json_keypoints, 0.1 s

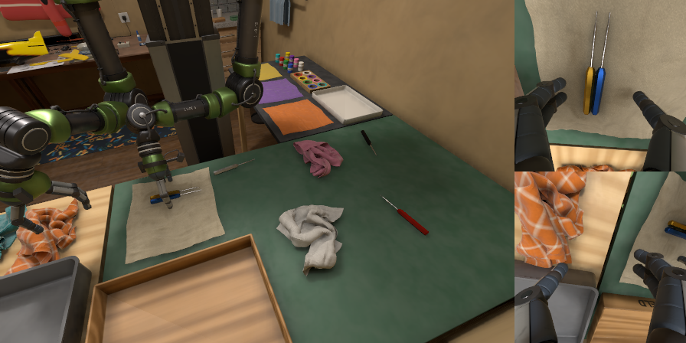R 398 -379 132, -3 8 -100, -41 91 9, 95, tips 0 -56 146, 12 55 147, -12 55 146. L 303 -147 44, 0 0 -100, 100 10 0, 97, tips 0 58 146, 12 -56 147, -12 -57 147. Base. Camera 857 31 600, -70 15 -70, 25 97 -4
{"right": {"points": [402.6, -388.0, 251.3, 422.2, -430.7, 126.8, 374.8, -326.5, 136.7], "thumb": [0.0, -56.5, 145.9], "index": [11.5, 55.5, 146.7], "middle": [-11.5, 55.5, 146.3]}, "left": {"points": [303.2, -146.8, 163.6, 361.2, -141.5, 43.5, 244.9, -153.0, 43.7], "thumb": [0.0, 57.5, 145.9], "index": [11.5, -56.2, 146.7], "middle": [-11.5, -56.7, 146.8]}, "base": [0.0, 0.0, 0.000]}

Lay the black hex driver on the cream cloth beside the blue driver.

{"right": {"points": [402.6, -387.6, 251.4, 422.2, -430.4, 127.0, 374.8, -326.2, 136.7], "thumb": [0.0, -56.4, 145.9], "index": [11.5, 55.4, 146.8], "middle": [-11.5, 55.1, 146.3]}, "left": {"points": [314.8, -103.7, 179.0, 375.4, -91.0, 58.9, 253.8, -117.1, 59.2], "thumb": [0.0, 61.1, 145.9], "index": [11.5, -60.4, 146.3], "middle": [-11.5, -59.8, 146.6]}}
